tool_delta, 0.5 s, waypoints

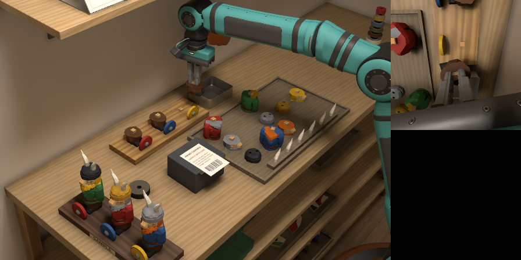R 26 916 1445, 0 100 1, -87 0 49, 11. Base. Camera 1043, 2 61 79, 100 -3 0

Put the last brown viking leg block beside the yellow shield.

R537526547501501523489 B500500500
